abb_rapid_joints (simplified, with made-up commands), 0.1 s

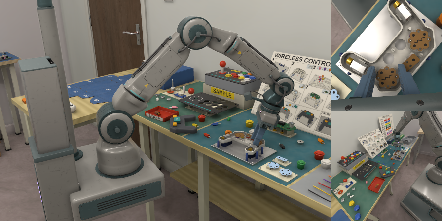R joints 11 41 -7 89 10 70 9, 544 -112 51, -29 18 -94, 53 85 1, 38. Torso joints 439. Base. Camera -228 -1049 649, 38 85 -37, 90 -43 -5
MoveAbsJ [10.9,40.5,-6.9,89.2,10.4,70.2,9.5], v10, fine, tool0;
g_MoveTo 38.3;
Set_torso [438.6];
Set_base [0.0,0.0,0.0];

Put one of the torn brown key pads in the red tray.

MoveAbsJ [10.9,40.6,-7.0,89.2,10.4,70.1,9.6], v10, fine, tool0;
g_MoveTo 36.6;
